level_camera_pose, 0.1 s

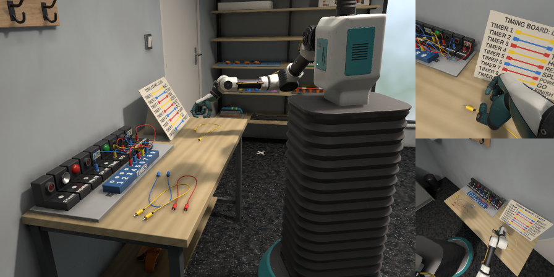R -49 481 1633, -11 92 -39, -96 0 27, 11, tips 18 28 106, 17 66 108, 7 43 74, -10 40 66, -22 39 59. Base. Camera 1307, -1 34 94, 100 3 0
R488620658489592461404500527011t500500500i500500500m500500500r500500500l500500500 B500500500

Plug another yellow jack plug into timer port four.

R488625658489592461404500528011t500499500
